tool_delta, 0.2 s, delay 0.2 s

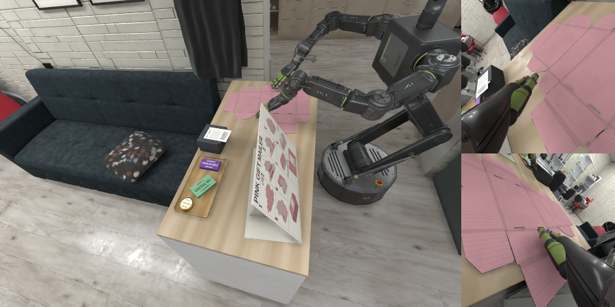R 257 778 1190, -7 100 -3, -87 -7 -49, 30, tips 55 104 75, 27 144 97, 4 153 102, -18 145 98, -39 121 88. L 145 698 814, 15 99 -5, 92 -16 -35, 30, tips 56 -104 74, 27 -144 97, 4 -154 102, -18 -145 98, -40 -123 85. Base. Camera 761, -10 75 65, 99 13 0

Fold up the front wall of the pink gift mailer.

R498498505504500501496t500500500i500499500m497493507r500500500l499502497 L479484491498500496499t501501500i500500500m500501501r500500501l500500500 B500500500
